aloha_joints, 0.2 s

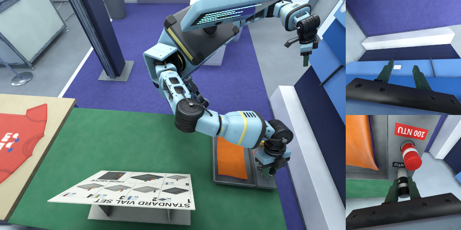R joints 133 34 -106 74 75 -74 74, 707 -297 76, 40 -23 -89, 51 86 0, 24. L joints 142 68 -99 110 -104 81 -122, 563 393 148, 46 12 -88, -26 97 0, 52. Torso joints 331. Base. Camera 553 -662 760, -41 38 -83, 72 69 -4
[2.486, 1.188, -1.731, 1.922, -1.806, 1.407, -2.134, 0.47, 2.326, 0.593, -1.852, 1.293, 1.309, -1.293, 1.291, 0.21, 0.331, 0.000, 0.000, 0.000]

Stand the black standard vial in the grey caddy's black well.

[2.486, 1.188, -1.731, 1.922, -1.806, 1.407, -2.134, 0.47, 2.317, 0.594, -1.853, 1.294, 1.302, -1.286, 1.296, 0.15, 0.331, 0.000, 0.000, 0.000]
